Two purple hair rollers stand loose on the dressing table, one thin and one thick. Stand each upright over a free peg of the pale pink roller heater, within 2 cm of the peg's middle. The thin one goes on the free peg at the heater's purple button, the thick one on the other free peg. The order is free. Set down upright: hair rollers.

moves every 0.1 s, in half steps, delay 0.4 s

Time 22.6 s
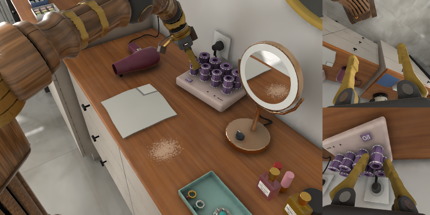C543 R525633455540592506486500599041e481547383 L352588433500600500402500522100e278524410

R490404480501498498540e488462505
R477396466499500497540e493436489
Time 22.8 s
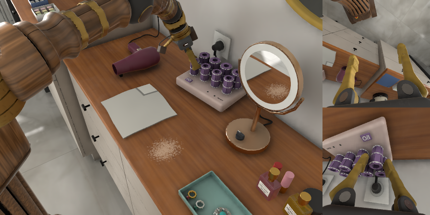C543 R525633455540592506486500599041e481548383 L352588433500600500402500522100e278524410

R460402441498500499540e502416473
R445420415498500499521
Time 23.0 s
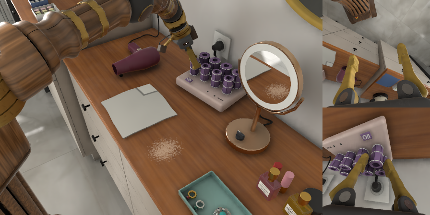C543 R525631455540592506486500599041e482546383 L352588433500600500402500522100e278524410

R438434398
R434446397 L499498496
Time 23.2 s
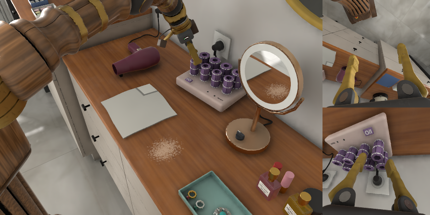C543 R525625454540591506485500599059e482540381 L352588433500600500402500522100e278525410

R443458408
R457470430
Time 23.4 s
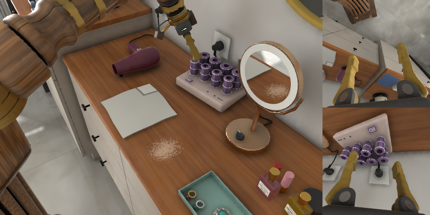C543 R523617452540591506485500599099e483531378 L352588433500600500402500522100e278524410

hold
R488492477
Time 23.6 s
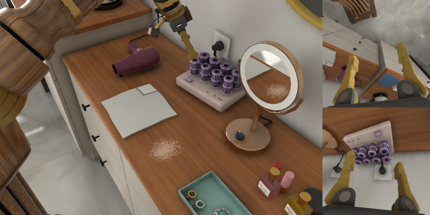C543 R518611444540591507485500599100e484520372 L352588433500600500402500522100e279524410

hold
hold
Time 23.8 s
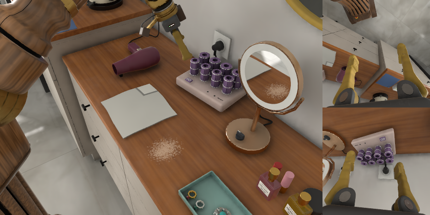C543 R514608438540591507484499599100e485513366 L352588433500600500402500522100e279524410

hold
R499498496
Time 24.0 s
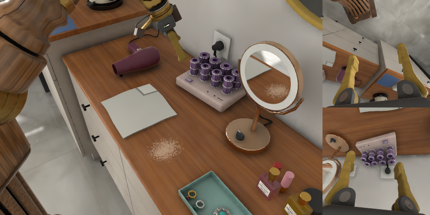C543 R510605433540591507485500599100e485509363 L352588433500600500402500522100e279524410

hold
hold
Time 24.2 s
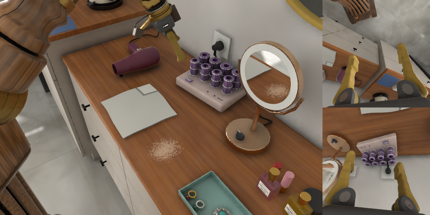C543 R510605432540591506485500599100e485509363 L352588433500600500402500522100e278524410

hold
hold
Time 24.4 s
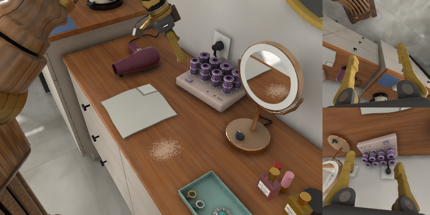C543 R510605432540591506485500599100e485509363 L352588433500600500402500522100e278524410

hold
hold
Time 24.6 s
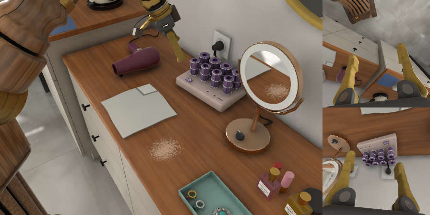C543 R510605432540591506485500599100e485509363 L352588433500600500402500522100e278524410

hold
hold
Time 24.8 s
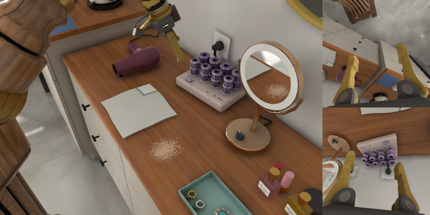C543 R510605432540591506485500599100e485509363 L352588433500600500402500522100e278524410

hold
hold
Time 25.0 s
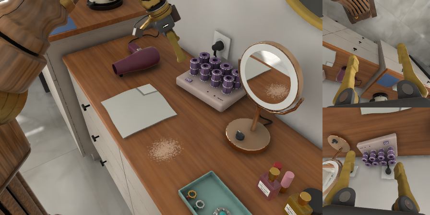C543 R510605432540591506485500599100e485509363 L352588433500600500402500522100e278524410

done
